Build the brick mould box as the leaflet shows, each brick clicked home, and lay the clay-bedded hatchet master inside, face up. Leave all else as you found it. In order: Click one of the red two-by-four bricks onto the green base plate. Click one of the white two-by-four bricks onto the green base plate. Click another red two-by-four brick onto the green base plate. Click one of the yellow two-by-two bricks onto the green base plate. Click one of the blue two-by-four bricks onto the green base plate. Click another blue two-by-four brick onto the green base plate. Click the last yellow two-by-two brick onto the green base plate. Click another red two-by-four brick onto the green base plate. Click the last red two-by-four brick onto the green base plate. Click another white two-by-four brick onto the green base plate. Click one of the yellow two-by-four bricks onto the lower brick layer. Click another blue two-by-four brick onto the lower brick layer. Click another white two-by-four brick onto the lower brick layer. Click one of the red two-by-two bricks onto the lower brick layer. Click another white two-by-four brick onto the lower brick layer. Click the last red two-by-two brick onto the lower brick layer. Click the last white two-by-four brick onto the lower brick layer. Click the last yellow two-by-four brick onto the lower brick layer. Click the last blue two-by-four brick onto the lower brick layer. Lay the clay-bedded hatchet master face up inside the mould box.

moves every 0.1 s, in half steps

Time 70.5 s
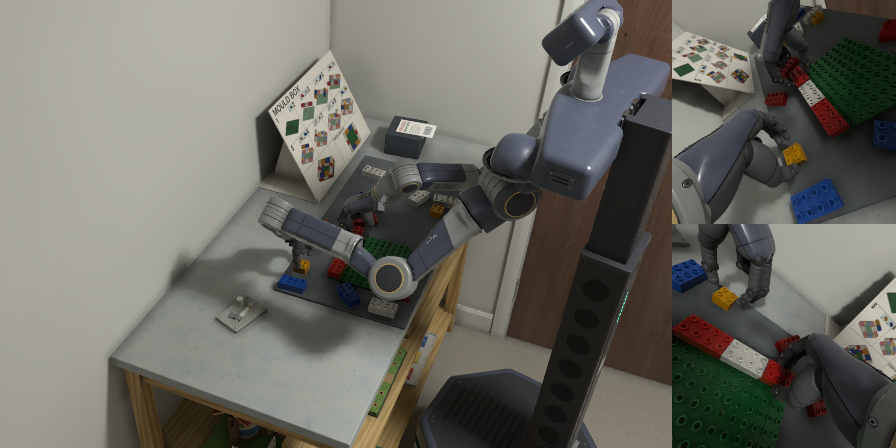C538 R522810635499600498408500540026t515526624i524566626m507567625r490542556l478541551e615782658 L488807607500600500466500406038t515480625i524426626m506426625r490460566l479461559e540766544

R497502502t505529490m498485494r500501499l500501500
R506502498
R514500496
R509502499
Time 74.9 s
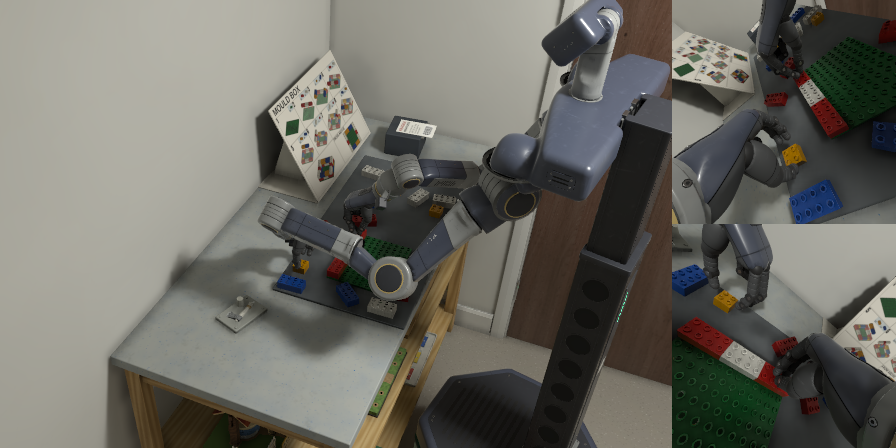C538 R523806635499600499408499539000t515542623i524549625m506549625r490540565l479539559e614781659 L488807607500600500466500406038t515480625i524426626m506426625r490460566l479461559e539766544

R503522501t502520492i497490496m499490495
R503528501t504526487i496487494m499488493r500500497l501501497
R504534502501500497500t504526487m499488493r500500497
R504536502r500500497l500500498
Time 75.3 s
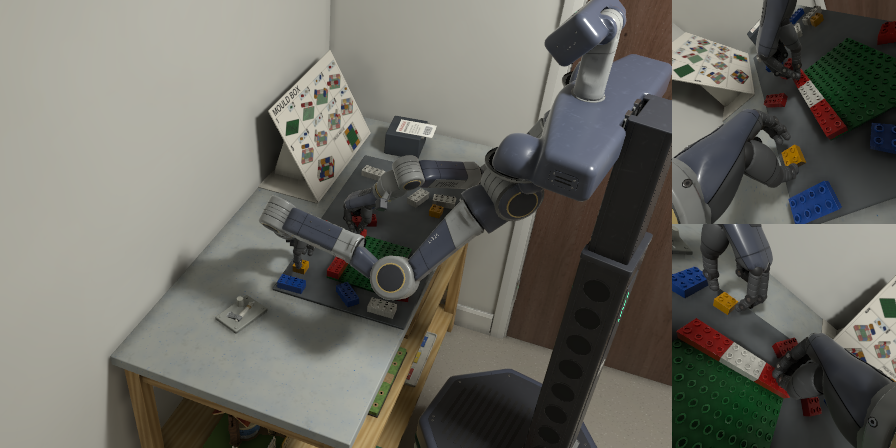C538 R522807635497600499408498539000t514544623i524545623m505548624r490540561l479540556e614781659 L489807607500600500465500406038t515480625i524426626m506426625r490460566l479461559e539766544

Ri496490495r500500497l500500498
Ri496492496r500500497l500500498
Rr500501497l500501498
R507526503501500494500l500501498
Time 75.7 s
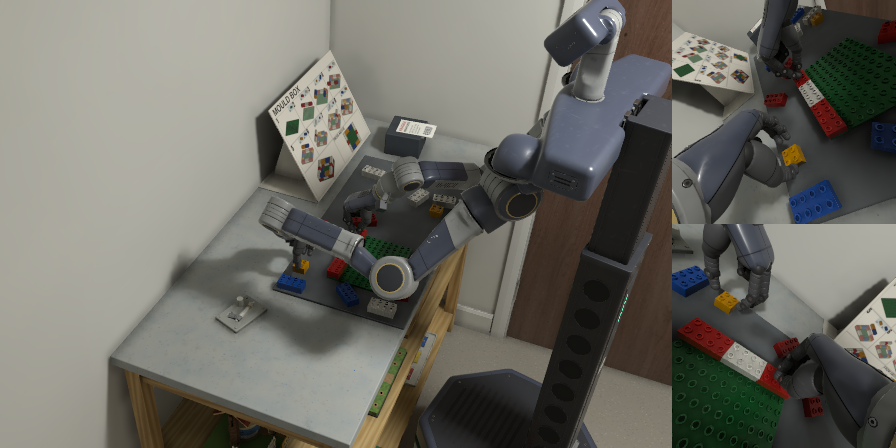C538 R522807634498600500408498538000t513545622i520546623m505547623r490541558l478540553e614782659 L488807607500600500466500406038t515480625i524426626m506426625r490460566l479461559e539766544

R505510504i499491495l500501498 L496504501500502500500
R503490505t506523489m499490495r500501499 L491512501
R504476507500494500500t503512495i500499499m500498498r500500501l500500501 L494518502
R512468511500486500500t500490501i499514502m500510500r500499506l500499503 L500520500t500495500i500505500m500504500
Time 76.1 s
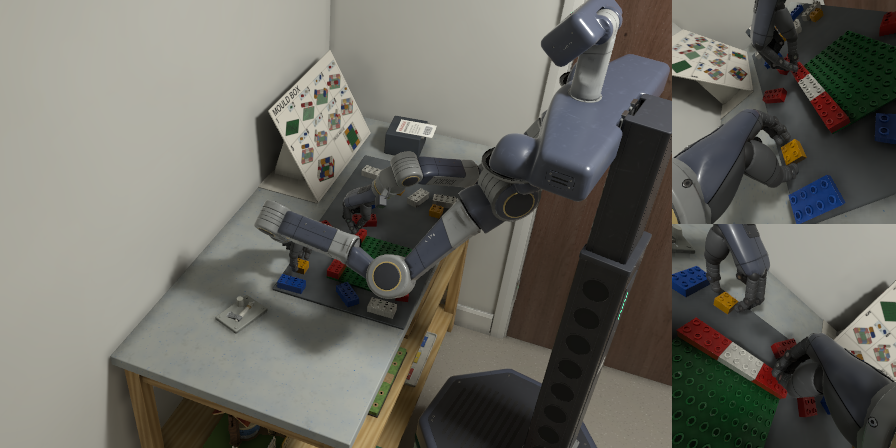C538 R522804635500600500406500535000t516547622i525549625m506549624r490541558l478541552e613781659 L486811607500600500465500406038t515480625i524427626m506427625r490460566l479461559e539766545

R529472526500476500500t499476503i500522502m500522502r500499505l501498507 L506514498t500494500i500506500m500510500
R544478541500468500500t500476503i500522501m501523502l500499504 L507506500t500494500i500506500m500505500
R550488551500466500500t500482501m500515501r500500502l500500503 Lt500498500i500506500m500502500
R550494553500466500500t500492500r500500502l500500502 L503502501500502500500t501493498i500503499m500503499r500500499
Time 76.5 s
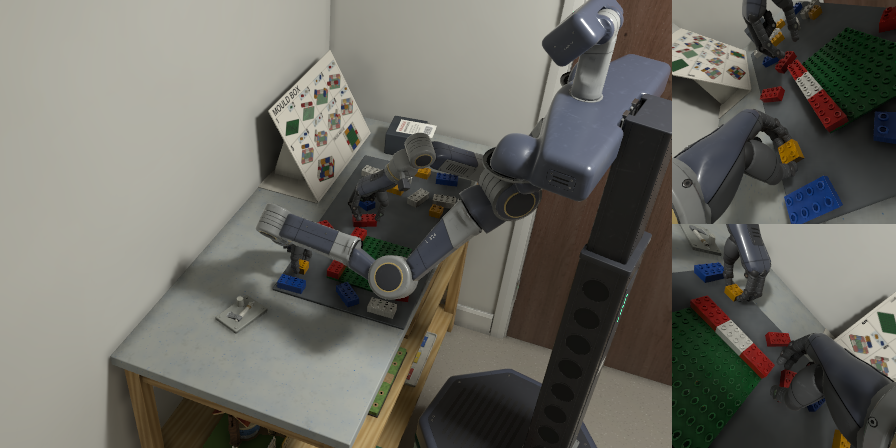C538 R532801645500600500401500512035t515522624i524572626m507573625r490540563l478540558e622785664 L487812607500600500465500406029t515476625i524433626m506432626r490460566l479461559e539766545

R550498553500464500500r500500502 Lt502481495i499508498m500508497r500500497l500499498
R553500554500464500500m500501500r500500502 L502498499t503471490i498512496m499513495l500500497
R553500554500464500500r500500502 L503480501t503470490i498514496m499513495r500500497l501500497
R553500554500462500500 L504460502i498515495m499514494r500500497l501500498
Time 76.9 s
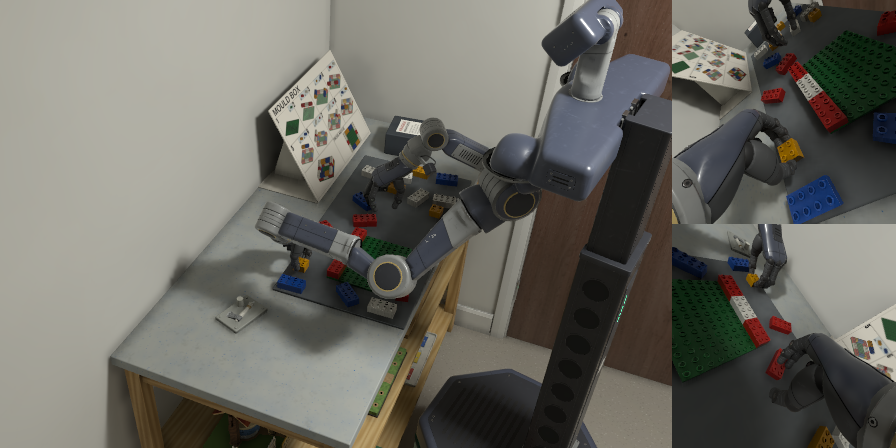C538 R543801656500600499401499484039t515520625i524573626m506574625r490540566l478539559e634789666 L487809607500600500464500407026t515474624i524433626m506433625r491460563l479461556e539766545

R553500554502462499500 L516440509r500500497l501499498
R553500554502464499500 L532432519t503472490r500500497l500500498e498492489
R551500555500464500500 L557450535t503473491i498513496m500513496r500500497l500500498e507506493
R551500555500464500500 L579476546500502500500e522524500
